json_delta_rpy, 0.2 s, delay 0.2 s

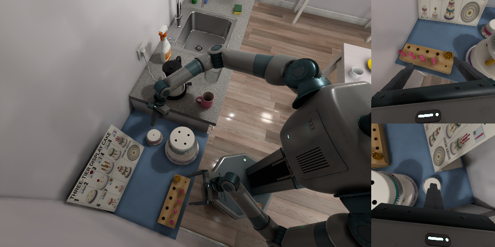R 670 -363 209, 33 29 -90, 66 -75 0, 0. L 508 31 167, 65 -5 -76, -8 -100 0, 128. Base. Camera 568 111 1196, -8 -41 -91, -99 15 2

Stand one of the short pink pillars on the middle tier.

{"left": {"position": {"x": 1.6, "y": -0.9, "z": -12.7}, "rotation": {"roll": -0.3, "pitch": -0.1, "yaw": 0.0}, "grip": 0.52}}
